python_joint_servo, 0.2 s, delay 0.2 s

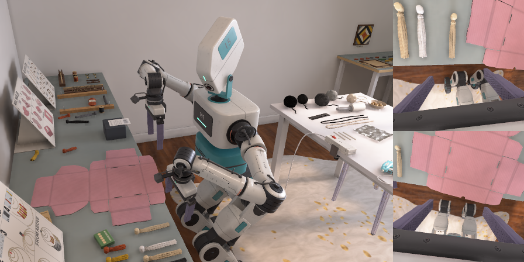R joints 120 9 -87 88 -60 98 -97, 372 24 218, 0 0 -100, 0 -100 0, 128. L joints 59 74 -40 111 107 -103 49, 375 320 100, -4 -32 -95, 20 -93 31, 128. Torso joints 194. Base. Camera 717 1238 907, -36 -81 -46, -92 38 4
right.servo_j([2.099, 0.149, -1.517, 1.540, -1.048, 1.708, -1.699])
right.gripper.move(0.128)
left.servo_j([1.038, 1.298, -0.695, 1.932, 1.869, -1.799, 0.856])
left.gripper.move(0.128)
torso.move(0.194)
base.move(0.000, 0.000, 0.000)

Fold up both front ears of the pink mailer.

right.servo_j([2.105, 0.147, -1.513, 1.531, -1.043, 1.715, -1.703])
left.servo_j([1.364, 1.080, -1.014, 1.912, 1.806, -1.836, 0.963])
torso.move(0.191)
